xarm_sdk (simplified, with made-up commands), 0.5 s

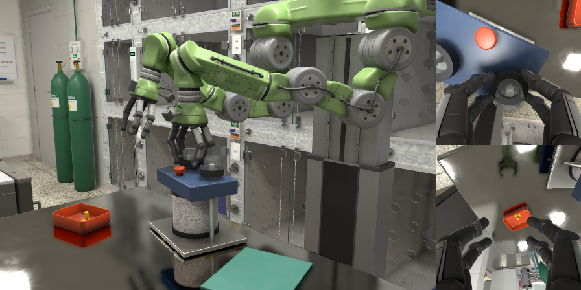R 552 -315 1139, 33 -8 -94, 24 97 0, 59, tips 18 -38 147, 18 37 147, -18 38 147, -18 -37 147. L 520 -97 1083, 0 0 -100, 14 -99 0, 37, tips 24 25 146, 18 -27 146, -18 -27 146, -18 33 147. Base. Camera 1164 696 1315, -67 -72 -19, -73 68 0
right.set_servo_cartesian([551.8, -315.3, 1138.8, 180.0, 19.9, 165.9])
right.set_gripper_position(400)
right.move_thumb(18.4, -37.8, 146.7)
right.move_index(18.4, 37.5, 146.6)
right.move_middle(-18.4, 38.0, 146.7)
right.move_ring(-18.4, -37.4, 146.5)
left.set_servo_cartesian([519.9, -97.4, 1082.6, 180.0, 0.2, 7.9])
left.set_gripper_position(247)
left.move_thumb(24.0, 25.2, 145.9)
left.move_index(18.4, -27.4, 146.1)
left.move_middle(-18.4, -27.1, 146.5)
left.move_ring(-18.4, 32.6, 147.4)
base.move(0.0, 0.0, 0.0)

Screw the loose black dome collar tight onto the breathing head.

right.set_servo_cartesian([552.4, -315.7, 1138.4, 180.0, 19.9, 165.8])
right.set_gripper_position(403)
right.move_thumb(18.4, -38.0, 146.8)
right.move_index(18.4, 37.8, 146.6)
right.move_middle(-18.4, 37.5, 146.6)
right.move_ring(-18.4, -37.7, 146.5)
left.set_servo_cartesian([510.2, -92.1, 1154.7, 177.6, -2.5, 7.6])
left.set_gripper_position(402)
left.move_thumb(20.0, 40.4, 146.0)
left.move_index(18.4, -39.9, 146.2)
left.move_middle(-18.4, -40.7, 146.6)
left.move_ring(-18.4, 44.2, 146.8)
base.move(-0.1, 0.0, 0.0)
